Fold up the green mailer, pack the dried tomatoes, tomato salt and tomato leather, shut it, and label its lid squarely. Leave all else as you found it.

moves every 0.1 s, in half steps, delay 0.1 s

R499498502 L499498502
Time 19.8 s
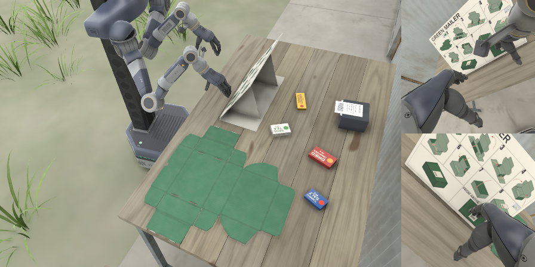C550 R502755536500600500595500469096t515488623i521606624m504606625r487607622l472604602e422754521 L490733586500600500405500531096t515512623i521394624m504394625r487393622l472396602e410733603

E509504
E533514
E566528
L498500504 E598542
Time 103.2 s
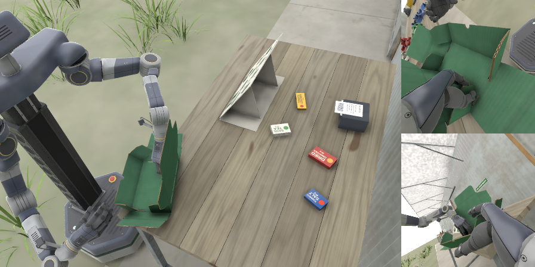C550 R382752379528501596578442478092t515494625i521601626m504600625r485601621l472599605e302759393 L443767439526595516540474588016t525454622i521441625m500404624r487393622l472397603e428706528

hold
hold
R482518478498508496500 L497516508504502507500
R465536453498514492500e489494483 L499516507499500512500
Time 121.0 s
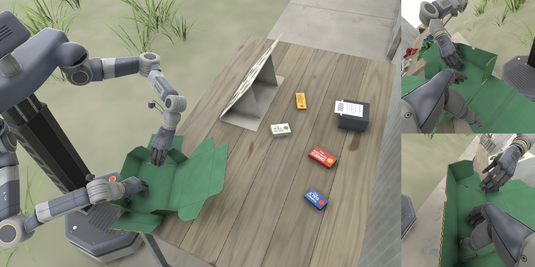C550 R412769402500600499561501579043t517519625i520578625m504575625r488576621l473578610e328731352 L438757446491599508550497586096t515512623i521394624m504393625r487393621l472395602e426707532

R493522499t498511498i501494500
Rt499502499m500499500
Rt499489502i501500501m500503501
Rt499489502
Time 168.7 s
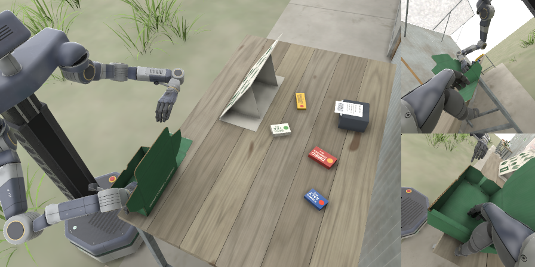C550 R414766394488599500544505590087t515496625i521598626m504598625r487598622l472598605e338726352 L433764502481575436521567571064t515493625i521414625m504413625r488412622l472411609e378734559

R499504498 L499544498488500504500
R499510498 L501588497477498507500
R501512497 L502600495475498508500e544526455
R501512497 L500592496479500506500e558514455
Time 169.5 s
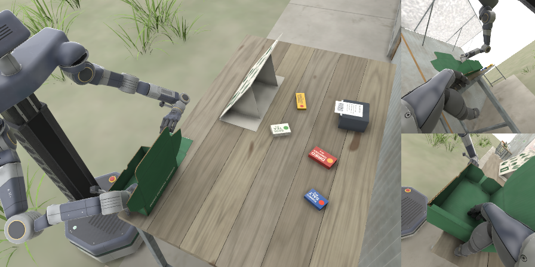C550 R415769393490599501543504590087t515496625i521598626m505597624r487598622l472598605e338727353 L433789491477555420516583553064t515493625i521414625m504413625r488413622l472411609e391742542

L502454456495500503500e474510506
Rm498500502 L503434476495500503500e471504515
L510424479494500501500e481500512
L519426472494498501500e495496507
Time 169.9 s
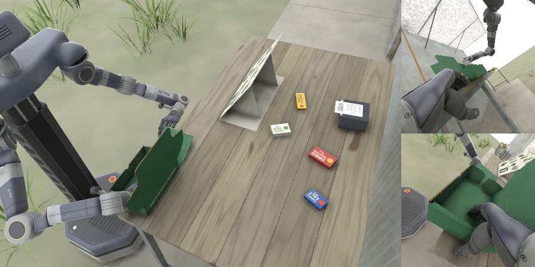C550 R415769393490600501543503590086t515497624i521598626m504597625r487598622l472598605e338728353 L434777485476552418515586549064t515493625i521414625m504414625r488413622l472411609e386744544

Rt500499501m499501502 L513428464e495498507
L498428461500500500500m499498500e482502509
Rm500500502 L485432454e479504506
Rm501500502 L480438447502500499500m499497500
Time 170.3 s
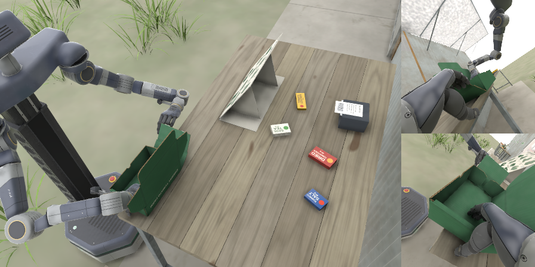C550 R416769393491600501543503590087t515496625i521598626m503598625r487598622l472598605e338728353 L435761476476551417515586549064t515493625i521414625m504415625r488413622l472411609e383744546

L478446444502502499500m500497500
L477454442m500497500
L477466447500502500500i500498500m501500500e497506495
Rm501500501 L479476450500502500500i500497500e502504495
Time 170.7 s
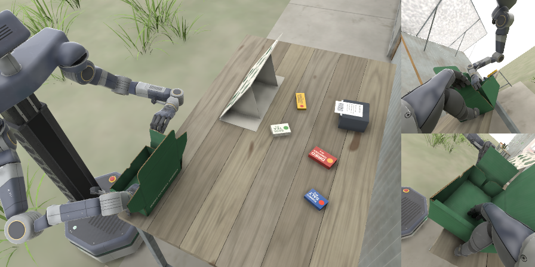C550 R416769393491600502544503590087t515496625i521598626m503598625r487598622l472598605e338728353 L430751464475552418516585550064t515493625i521415625m504412625r488413622l472411609e381745545

L480482452502502499500e503504492
Rm502499501 L479484455503502501500i500497500m500501500e504504491
L480492456508502498500i500497500e509500495
Rt500501500m501499501 L480502456515504495500e516494501
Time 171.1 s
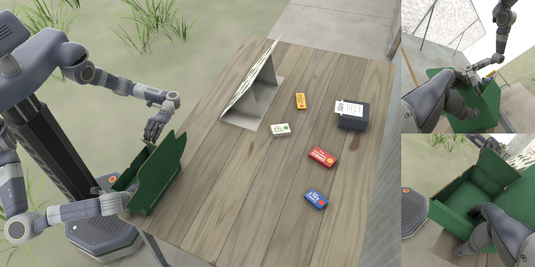C550 R416769393491600501544503590087t515496625i521598626m504598625r487598622l472598605e338728353 L426749454474555421517583552064t515493625i521414625m504413625r488413622l472411609e382745544

Rt500506501i500497501m500498501 L480512461522504491500
Rt500510501i500495501m500497500 L483518466529504487500
Rt500508501r500495500l500497501 L489520474532506488500
Rt500503500r500493500l500495502 L493518481532506488500i500501500
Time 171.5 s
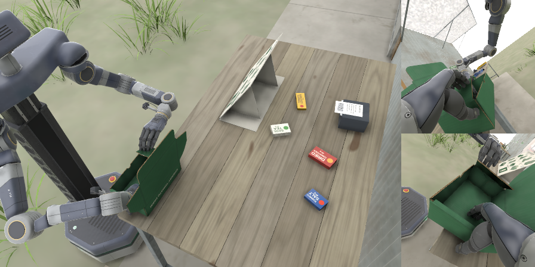C550 R416769393491600501544503590077t515504626i521593626m503598624r487597622l472598606e338728353 L423752448476572435526569567066t515494624i521411625m504414625r488413622l472411609e388741546

Rl500495502 L495518485532506488500e548462514
Rt500498499i500500499r500497500 L494516488533506485500t500499500i500502500e549456513
Ri500501499r500498500l500498501 L495514489533504485500e549456509
Rt500498499 L497512490531504486500t500498500
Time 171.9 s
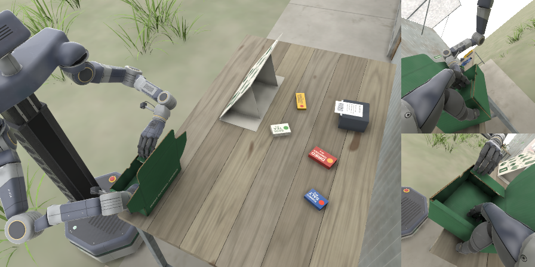C550 R416769393490600501543503590078t515503625i521593626m503598624r487591622l472593608e338728353 L423756446482588456535548581066t515494624i521413625m504413625r488413622l472411609e398732548

Rt500499500i499500500m501495501r500497500l500498501 L497508495522504491500
Ri500499500l500498501 L499502498511502495500
Lm500500501
hold
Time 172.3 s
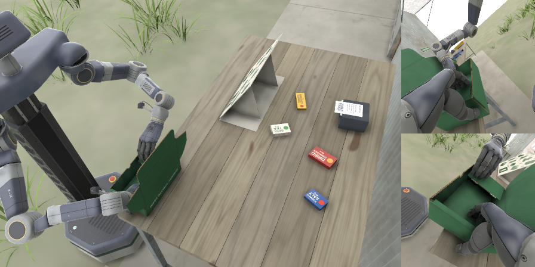C550 R416769393491600501543503590079t515501625i521592626m503598624r487588622l472590609e338728353 L423757446485593466538537585065t515493624i521413625m504413626r488413622l472411609e403728548

Rt500499500 Li500501500l500501500
L510504497506506499500t500495500i500505500r500504500l500505500
L526508494517514494500m500500499l500505500
L526508489523514488500t500495500i500501500r500504500l500505500
L512508492524508486500t500496500i500499500r500505500l500505500
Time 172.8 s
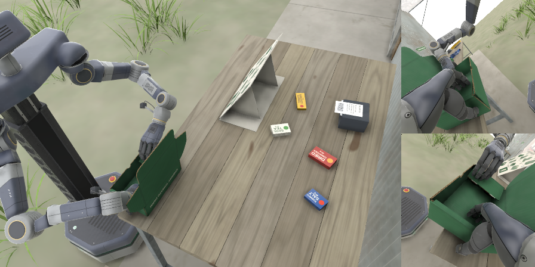C550 R416769393491600501543503590080t515500625i521592626m503598624r487588622l473590609e338728353 L427759445486596474545529584059t515489624i521416625m504413625r488416622l472416609e412723544

L500510496524502486500t500496500r500505500l500505500e536458486
L496512497524500486500t500496500r500501500l500505500
L496512497524500486500t500496500r500499500l500505500
L497512499525498487500t500497500l500505500
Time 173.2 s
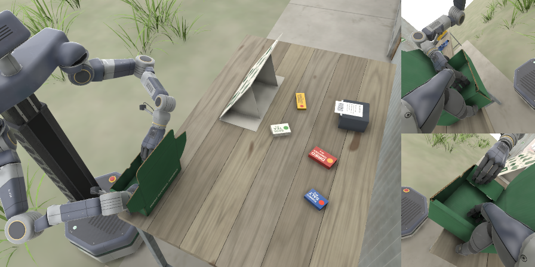C550 R416769393491600501543503590080t515500625i521592626m503598624r487588622l473590609e338728353 L428761445496600492549509587055t515484624i521415625m504413625r488419622l472422609e419714541

L498510501525498487500t500497500l500505500
L498510501524500486500t500497500l500505500
L501510502522500486500t500497500l500505500
L501508502521500489500t499497500l500505500e526464471
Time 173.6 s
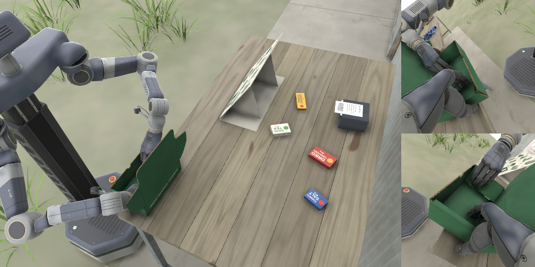C550 R416769393491600501543503590080t515500625i521592626m503598624r487588622l473590609e338728353 L428763446507599513548485587051t516480624i521415625m504413625r488418622l472429609e424707535

L500506504520500490500t499497500l500505500
L500506504518500491500t500497500l500505500
L500506504516500492500t500497500l501500500
L502504504513500491500t500497500l501499500
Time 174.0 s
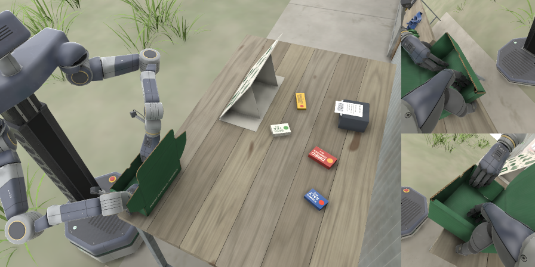C550 R416769393491600501543503590080t515500625i521592626m503598624r487588622l473590609e338728353 L429764447514596525547472584048t515477625i521415625m504413625r488418622l472433609e428701530

L501504506508500494500t500497500
L501502506504500498500t500497500
L501500506t500496500
L500500504
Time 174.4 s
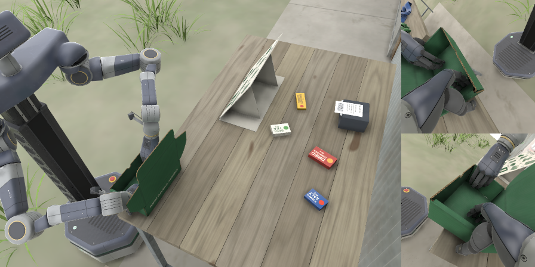C550 R416769393491600501543503590080t515500625i521592626m503598624r487588622l473590609e338728353 L429765448517594529546466582045t515474625i521415625m504413625r488418622l472431609e429700529

L500500504t500497500
L501500506t500497500
L501500506t500497500
L502500504t500497500l500501500
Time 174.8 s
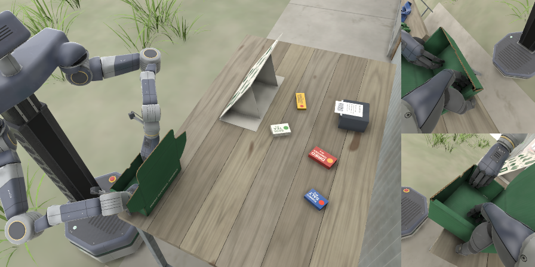C550 R416769393491600501543503590080t515500625i521592626m503598624r487588622l473590609e338728353 L430765449517594529546466582041t515470625i521414625m504413625r488418622l472430609e429700530

L502500504l500501500
Lt500497500
Lt500497500
Ll500501500
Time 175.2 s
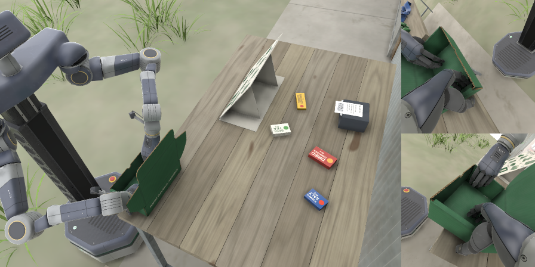C550 R416769393491600501543503590080t515500625i521592626m503598624r487588622l473590609e338728353 L430765449517594529546466582038t515466625i521414625m504413625r488417622l472429610e429700530

L499500503493500504500t500497500
L500500504483500511500
L503500505474500515500t499497500
L503500505471498517500t499497500e466540544
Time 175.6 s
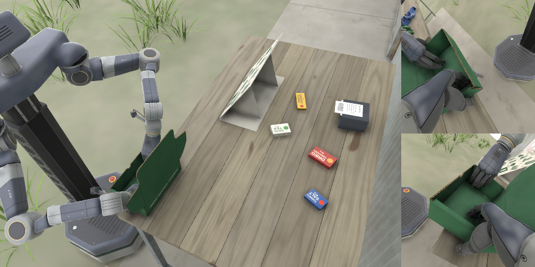C550 R416769393491600501543503590080t515500625i521592626m503598624r487588622l473590609e338728353 L430765449512597521548475584035t516463625i521415625m504413625r488418622l472428610e425705535

L503500505469498518500t500497500l501501500
L504498507468498516500t500497500
L503498505468498516500t500496500l501501499
L503500505470500515500t501492496i500505500m500503500r500501500l501491499
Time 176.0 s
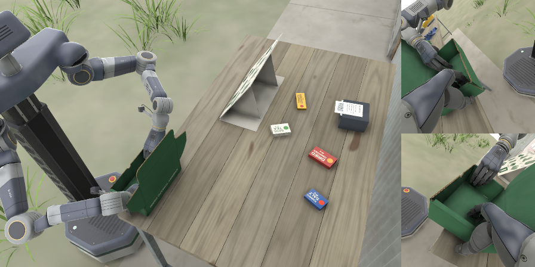C550 R416769393491600501543503590080t515500625i521592626m503598624r487588622l473590609e338728353 L430765450499600498549502587032t515461625i521415625m504413625r488418622l472426610e416715543

L503502505471500515500t503477489i499514499m500507500r500503499
L502502504472498516500t505465479i499521497m500511499r500505499l500494500e469538509
L500498500480498513500t505467480i499520497m500510499r500507499
L498496496491500505500t504469481i500521496m500508498l500503501
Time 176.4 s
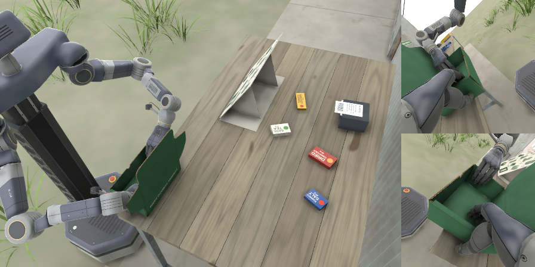C550 R416769393490600501543503590079t515500625i521592626m504596624r487588622l473590609e338728353 L430766450488597478547525585019t516453622i521420625m504419625r488419621l473417609e409724546

Lt504470482
Lr500506499l500502500
Lt503470483
Li499520496r500506499
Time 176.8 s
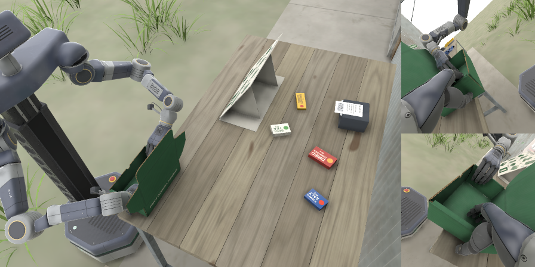C550 R416769393490600501543503590080t515500625i521592626m504596624r487588622l473590609e338728353 L430766450487596476547527584017t517453622i522421625m504420625r488420621l473420609e409724546

L497494495507498496500l500501500
L495494491520498487500
L495494489529500483500t503469482i499521496m500508499r500506500l500502500
L495496491531500482500
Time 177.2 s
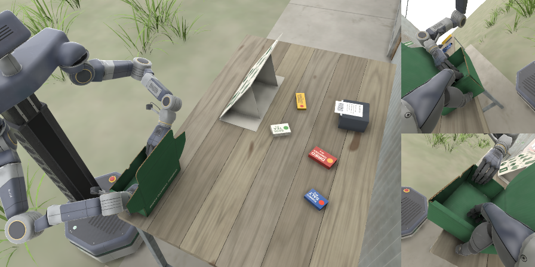C550 R416769393490600501543503590079t515500625i521592626m504596624r487588622l473590609e338728353 L430765450494599489549513587015t516453623i521423625m504422624r488423621l473421609e414718544

L495500491533500481500t503466480l500502500e545444475
L496504493535500480500e547444465
L497506495536498482500t503463478r500504500l500502500e544446459
L498510496536498482500
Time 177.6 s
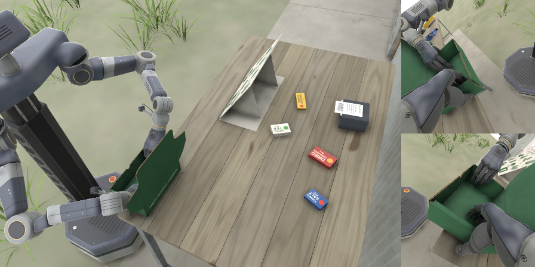C550 R415769393490600501543503590080t515500625i521592626m504596624r487588622l473590609e338728353 L430764449507599512548486586015t516455624i521425625m504424624r488425621l473423609e423707538

L500510500519500488500
L503510505495500503500t504460476i500517497m500505500r500504500l500502500
L506510508478500514500
L506510508472500516500e465542533
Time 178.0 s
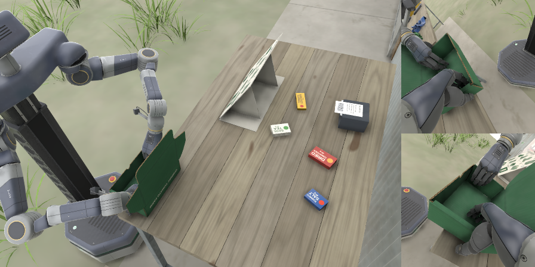C550 R415769393490600501543503590080t515500625i521592626m504596624r487588622l473590609e338728353 L430764449507599512549486586015t516454624i521425624m504424624r487425621l473424609e422709539

L504508507471500515500t503463477i499518496r501505499l499500500
L502506504471498515500
L500504500470498515500t502469480i500519495m500506498r501506498l500499500
L498502496468500516500t502471483i500518496m500506499r500506499l500502500
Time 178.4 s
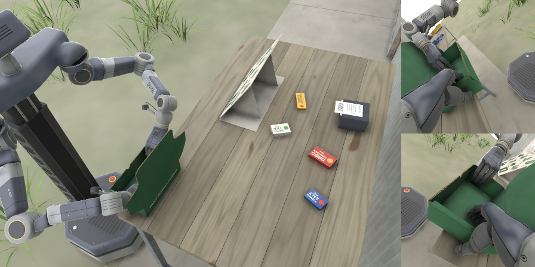C550 R416769393490600501543503590080t515499625i521592626m504595624r487588622l473590609e338728353 L431766451494599489548512587004t516446621i521428624m504427624r488427621l472424609e413719545

L500500496477500512500
L500498496488498506500t502470482i499515496m500503499
Lt502468481r500502500
Lr500501500l501505500
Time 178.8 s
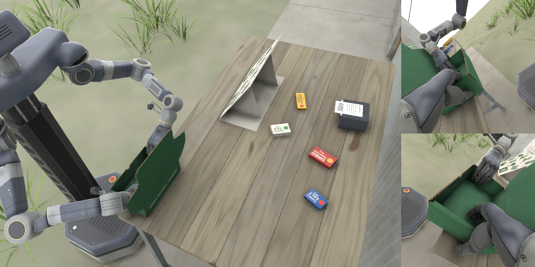C550 R416769393490600501544503590080t515500625i521592626m504596624r487588622l473590609e338728353 L430766451488597478548526584004t515449623i521430624m504429624r488429621l472423609e410723545

hold
hold
L499502494507496496500e513484500
L499504494520496490500
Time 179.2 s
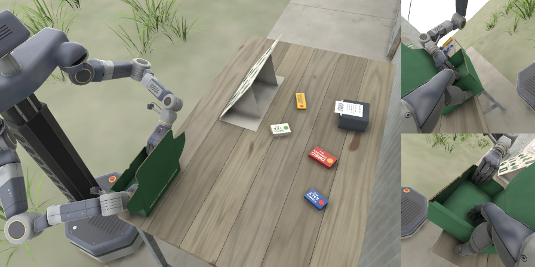C550 R416769393490600501544503590080t515499625i521592626m504595624r487588622l473590609e338728353 L431766451490598481549521585004t516447623i521429624m504428624r488428622l473424609e411721546

L496506493524498486500
L495510491526498485500t501471482i500517495m501505499r500506498l499501500
L495514491530498485500
L495516491532498484500t505468479i500517496m500505499r500505499l500499500
